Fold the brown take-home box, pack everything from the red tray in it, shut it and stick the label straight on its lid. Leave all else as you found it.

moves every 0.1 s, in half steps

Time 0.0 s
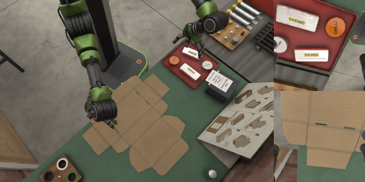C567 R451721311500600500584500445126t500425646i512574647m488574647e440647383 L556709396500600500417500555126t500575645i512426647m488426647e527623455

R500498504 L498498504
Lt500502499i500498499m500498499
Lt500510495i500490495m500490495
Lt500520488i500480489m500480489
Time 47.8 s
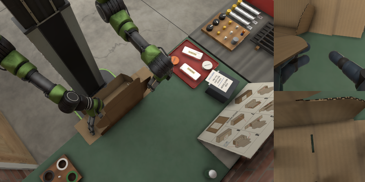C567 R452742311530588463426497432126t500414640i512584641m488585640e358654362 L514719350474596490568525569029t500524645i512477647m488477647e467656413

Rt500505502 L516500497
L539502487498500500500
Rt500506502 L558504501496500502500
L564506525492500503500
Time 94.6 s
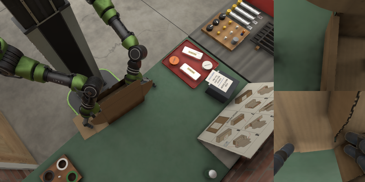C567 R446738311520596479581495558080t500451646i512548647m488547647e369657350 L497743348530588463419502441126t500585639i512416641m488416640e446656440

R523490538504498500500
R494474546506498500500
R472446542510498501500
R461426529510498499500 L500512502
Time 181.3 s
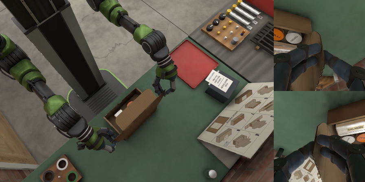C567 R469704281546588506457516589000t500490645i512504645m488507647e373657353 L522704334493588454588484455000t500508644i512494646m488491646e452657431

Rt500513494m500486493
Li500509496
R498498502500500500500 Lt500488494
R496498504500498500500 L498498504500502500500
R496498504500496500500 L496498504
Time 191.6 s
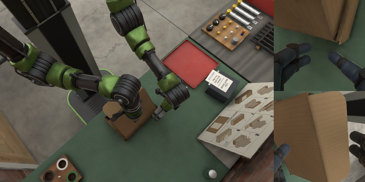C567 R481696315467589532445454569095t500444646i512555647m488555646e409652338 L518730315456586473556549566026t500522645i512479646m488479647e485645386

hold
R506506504
hold
hold
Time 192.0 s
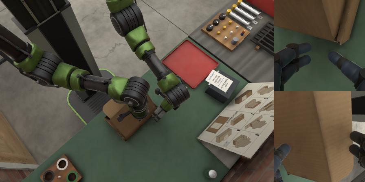C567 R484698317464586535446450568095t500444646i512555647m488555646e413650337 L517730315456586473556550566026t500522645i512479646m488479647e485645386

hold
hold
hold
R498500500
hold
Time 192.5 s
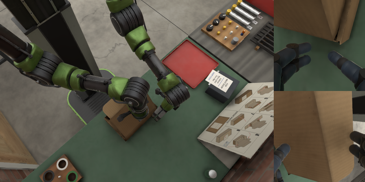C567 R484698316464587535446450568095t500444646i512555647m488555646e413650337 L518730315456586473556550566026t500522645i512479646m488479647e485645386

hold
R489508507498500498500 L492502499
R483518515495500494500 L486506497
R476530522483500483500 L478512494
R474540526474500474500 L473516492
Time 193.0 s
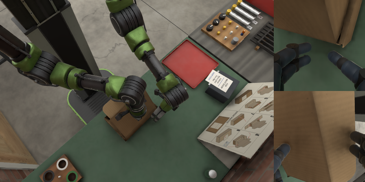C567 R482701318467589532445454570095t500444646i512555647m488555646e409652339 L516731315456586473556550566026t500522645i512479646m488479647e484645386

R480546520467500467500 L470516494
R489550511465500465500 L470512498
R498554502469500467500 L480508500
R504556496474500472500 L490504501
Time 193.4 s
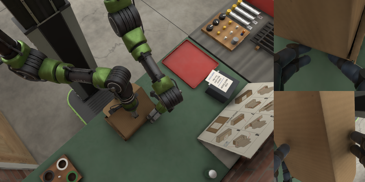C567 R480709320485598515438479576095t500444646i512556647m488556646e394656345 L512733314456586473556549566026t500522645i512480646m488479647e483645385

R506556495480500478500m500499501
R504554494483500483500 Li500499501
R500548500485500487500m500497501
R496542504487500487500 Li500499501
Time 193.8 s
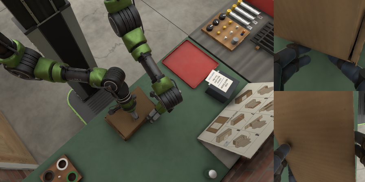C567 R482718319496600504437494577097t500444646i512556647m488558646e388657346 L511734314456586473556550566026t500522645i512479646m488479647e483645385

R494532505489500489500m500495501 Li500499501
R494524505493500491500
R496516504i500498500m500494501
Li500498500
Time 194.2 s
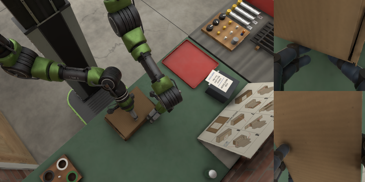C567 R481722319501600499437502577097t500443645i512556647m488558647e385657347 L511733314456586473556550566026t500522645i512480647m488479647e483645385

Ri500499500
Rm500494500
hold
Rm500494500
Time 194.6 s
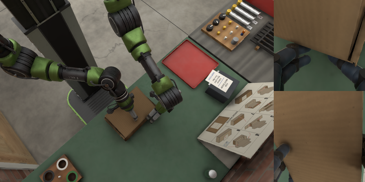C567 R481722319503600498437503577096t500443645i512556646m488556647e384658347 L511734314456586473556550566026t500522645i512479646m488479647e483645385

hold
hold
R491500509500500500500
R482494519496500496500
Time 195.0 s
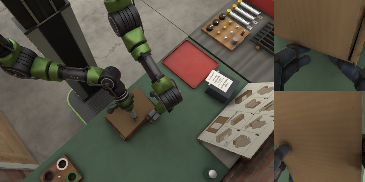C567 R481722319503600497437504577096t500443645i512556646m488555647e384658348 L511734314456586473556550566026t500522645i512479646m488479647e483645385

R469482536493500493500
R458470549493500491500
R449466558496500498500t500504500m500498500 L498496502
R447470558504500502500t500502500m500503500 L504494504
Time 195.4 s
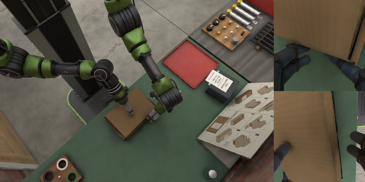C567 R477720325507600493437509577094t500443646i512556647m488552647e374658349 L511734314456586473556550566026t500522645i512478647m488479647e483645385

R452486550509500509500 L517490507
R461506541511500511500t500499500 L533484515
R469528532509500511500m500502500 L554474529498500494500i500501500
R478542522507500509500 L569464544497500488500
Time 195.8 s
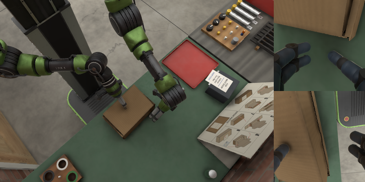C567 R469718333502600498437503577097t500442645i512556647m488555647e370657348 L516731316457586473557549566026t500522645i512478647m488479647e484645386

R483544517t500502501 L583450565494500479500
R487536515t500503501 L590438582492500473500
R489518509 L593432594493496467500
R496500504t500503500 L592434596493486465500
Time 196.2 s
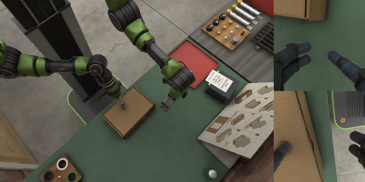C567 R466725335500600500437501577096t500442646i512556647m488555647e369657348 L531722328469590469563544565026t500522645i512479647m488479647e481651398

R501474490502500500500 L585444593493462465500
R506452474504502498500 L575454586489438467500
R508444447508504497500t500499500 L564466581482414472500
R509448420512506495500 L558474577474400478500
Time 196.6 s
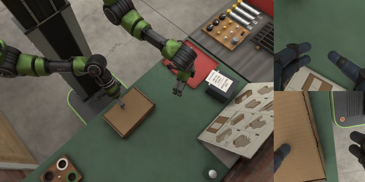C567 R467719332501600502437499578094t500445646i512556647m488555647e369657349 L545714342497591459549537579026t500522645i512479647m488479647e474655410

R509460394515508493500 L552480573463392485500
R508468380517508491500 L552482573455392490500
R507474372519510492500 L558492575442396493500
R509476370519510492500 L566502582434402495500
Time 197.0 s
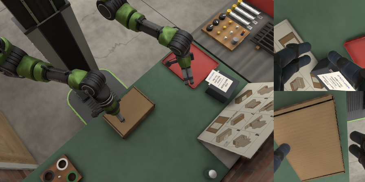C567 R469713314505599512441493580095t500444646i512556647m488555647e374658350 L555711354533578447500556583026t500522645i512479647m488479647e466657419

R506480374517510491500 L575518592426410492500
R505480386515508493500 L582528597422418492500
R503484412510506495500 L575530588428432492500
R501488440508504497500 L560526571440448493500
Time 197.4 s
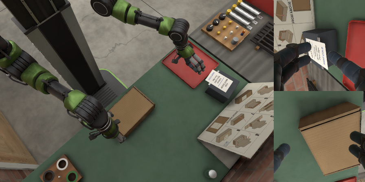C567 R471710294510597522444487582095t500444646i512556647m488555647e383657345 L569714369563552443470584545026t500522645i512479647m488479647e459658424

R501494468 L536516545462468495500
L518508526480484496500
L505502510492494497500
hold
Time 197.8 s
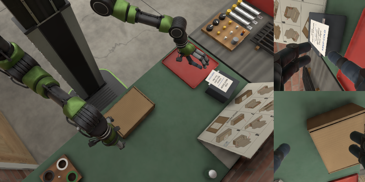C567 R471709290511597524445486582095t500444646i512556647m488555647e386657343 L574716375572541444467591525026t500522645i512479647m488479647e459658425

hold
hold
Rt500504500i500496500m500496500 L502506496498500498500
Ri500495500 L507516493497500494500
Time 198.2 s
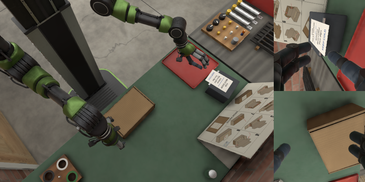C567 R471709290511597523445486582092t500445646i512554646m488554647e386657343 L575717374573540444468592524026t500522645i512479647m488479647e459658425

Rt500505500i500495500m500495500 L515530485491500489500
Rt500505500i500495500m500495500 L524540480489500485500
Rt500505500i500495500m500495500 L530542476487500485500
Rt500505500i500495500m500495500 L532536475489500485500
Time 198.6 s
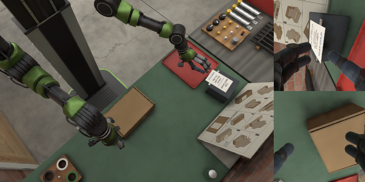C567 R471709290511597523445486582080t500451646i512548646m488548647e386657343 L579723371575531442476595518026t500522645i512479647m488479647e463658423

Rt500505500i500495500m500495500 L532526475
Rt500505500i500495500m500495500 L528516476497500494500
Rt500505500i500495500m500495500 L524506482
Rt500505500i500495500m500495500 L515502489498500498500
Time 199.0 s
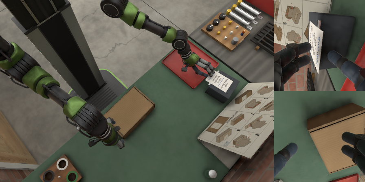C567 R471709290511597523445486582069t500457646i512542646m488543647e386657343 L584726367577526441479597516026t500522645i512479647m488479647e470657421

Rt500505500i500495500m500495500 L506498495
Rt500505500i500495500m500495500
Rt500505500i500495500m500495500
Rt500505500i500495500m500495500
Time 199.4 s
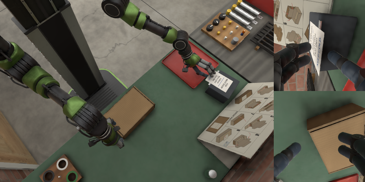C567 R471709290511597523445486582057t500463646i512537646m488537647e386657343 L585726367577526441480597516026t500522645i512479647m488479647e471657421

Rt500505500i500495500m500495500
Rt500505500i500495500m500495500
Rt500505500i500495500m500495500 Lt500495500i500505500m500505500
Rt500505500i500495500m500495500
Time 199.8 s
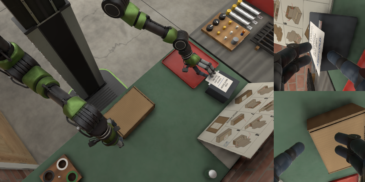C567 R471709290511597523445486582046t500468646i512531647m488532647e386657343 L585726367577526441480597516022t500520645i512481647m488481647e471657421

Rt500505500i500495500m500495500 Li500505500m500505500
Rt500505500i500495500m500495500 Lt500495500i500505500m500505500
Rt500506500i500495500m500495500 Lt500495500i500505500m500505500
Rt500505500i500495500m500495500 Li500505500m500505500
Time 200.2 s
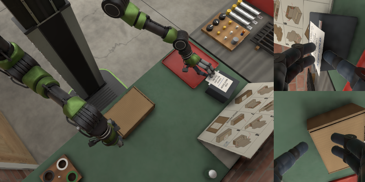C567 R471709290511597523445486582034t500475646i512526646m488526647e386657343 L585726367577526441480597516010t500514645i512487647m488487647e471657421

Rt500505500i500495500m500495500 Lt500495500i500506500m500505500
Rt500505500i500495500m500495500 Lt500495500i500505500m500505500
Rt500505500i500495500m500495500 Lt500495500i500506500m500505500
Rt500505500i500495500m500495500 Lt500495500i500506500m500505500
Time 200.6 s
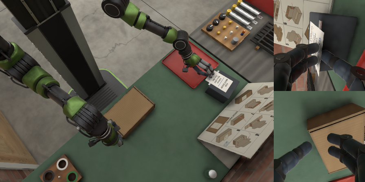C567 R471709290511597523445486582023t500480646i512520646m488520647e386657343 L585726367577526441480597516000t500509646i512492647m488492647e471657421

Rt500505500i500495500m500495500 Lt500499499i500502499m500502499
Rt500505500i500495500m500495500 Lt500493497i500506497m500506497
Rt500505500i500495500m500495500 Lt500487493i500510494m500510495
Rt500505500i500495500m500495500 Lt500485492i500512494m500511494
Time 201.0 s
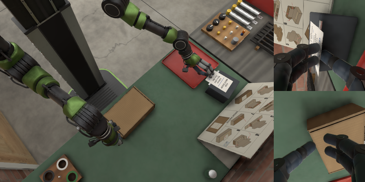C567 R471709290511597523445486582011t500486646i512514647m488515647e386657343 L585726366577526441480597516000t500508645i512493646m488493646e471657421

Rt500505500i500495500m500495500 L498500502t500485492i500512494m500512494
Rt500506500i500495500m500494500 Lt500486493
Rt500506500i500495500m500494500 L496498502m500511495
Ri500495500m500494500 L498492502
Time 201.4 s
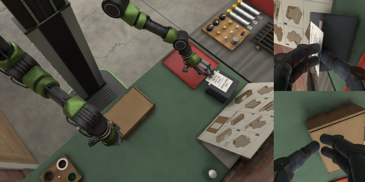C567 R471709290511597523445486582000t500493646i512509647m488508647e386657343 L585726366577525441480597516000t500507644i512494646m488494646e472657421

Ri500495500m500495500 L498482500
Rt500505497i500496498m500496498 L498466502
Rt500514493i500490495m500489495 L492450505i500512495
Rt500521488i500485492m500484491 L481434514
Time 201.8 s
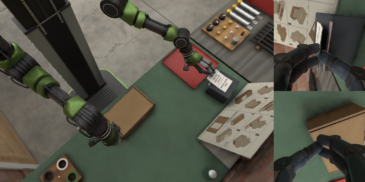C567 R471709290511597523445486582000t500498644i512504645m488504646e386657343 L585720367576526441479597516000t500506644i512494646m488494646e470657421

Rt500518489 L466424525
Rt500510495i500492497m500491496 L455418534
Rt500503499i500497499m500497499 L449426540
Rt500498501i500501501m500501501 L451440538
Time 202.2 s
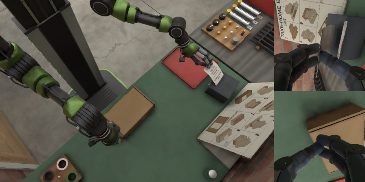C567 R471709290511597523445486582000t500498644i512504646m488504646e386657343 L577708372577526441479597516000t500506644i512494646m488494646e458658425

L461460529
Rt500499500i500501500 L476476518
hold
L496496504
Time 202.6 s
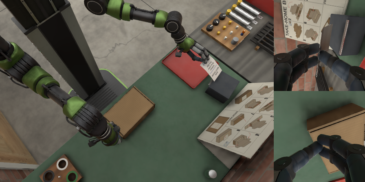C567 R471709290511597523445486582000t500497644i512505646m488505646e386657343 L573704375576526441480597516000t500506644i512494646m488494646e452658426

hold
Ri500499500m500499499
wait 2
L481498492
L461498483
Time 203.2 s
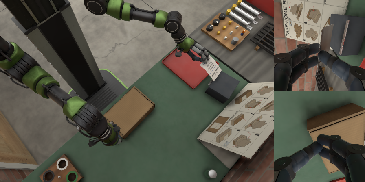C567 R471709290511597523445486582000t500496644i512505646m488505646e386657343 L573704375577526441480597516000t500506644i512494646m488494646e451657427

L427498466502502502500
L396496451504504502500
L373494439504506504500t500489495m500512495
L361494434
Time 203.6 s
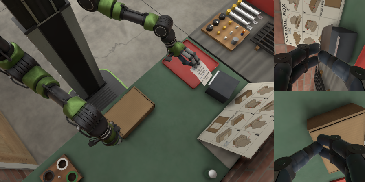C567 R471709290511597523445486582000t500496644i512505646m488505646e386657343 L559704367575528441478596518000t500506644i512494646m488494646e442656432

L355496432502506504500
L353498432
L355500432502506502500
Rt500501500 L355502432500506500500
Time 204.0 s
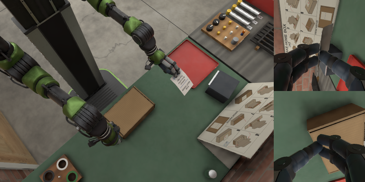C567 R471709290511597523445486582000t500496644i512505646m488505646e386657343 L534704356574530439477595519000t500506644i512494646m488494646e437653445

L355502432498506498500
L353504430496506498500
L353504430496506498500
L353504430496506498500
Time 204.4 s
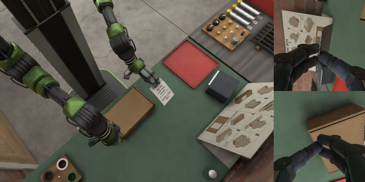C567 R471709290511597523445486582000t500497644i512505646m488505646e386657343 L511704344572529437478596519000t500506644i512494646m488494646e448652455

L353504430496506498500
L355506430496506498500
R505500508502500498500 L367512437498506498500
R514502521506500498500 L384522446
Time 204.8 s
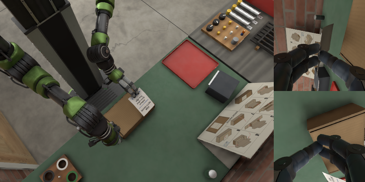C567 R471709290511597523445486582000t500497644i512505646m488505646e386657343 L487705332571526435481596518000t500506644i512494646m488494646e461655449

R533506541514500499500 L417534463
R549510560520500500500 L446546479502502502500
R562516573522500498500 L468550497505502506500
R568522580522500498500 L481548506507502509500
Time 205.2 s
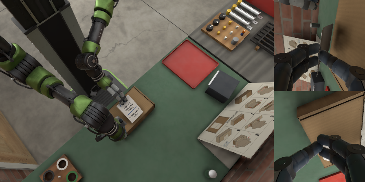C567 R478711299511594532445479581000t500497644i512505646m488505646e389657341 L476712327570527434480596519000t500506644i512494646m488494646e462656441

R564534578518500497500 L487542513511502513500
R555542567512500499500 L487534511513500513500
R538548551 L489524509511500513500
R523548532 L492514505507500509500
